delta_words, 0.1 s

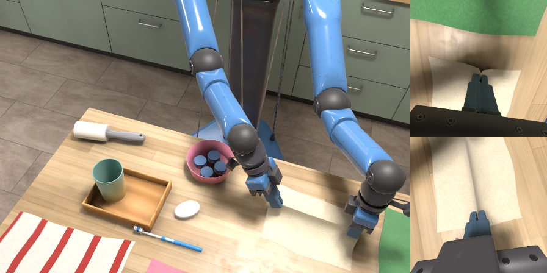R 196 938 559, 45 85 -28, -40 -8 -91, 2. L 386 943 477, -4 100 -7, -40 -8 -91, 2. Camera 1863, 0 77 64, 100 -1 0

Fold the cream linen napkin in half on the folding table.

R left 6 up 39 near 11 tipnear 4 tipleft 2 open 3 L left 5 up 40 near 12 tipnear 4 tipleft 2 open 3
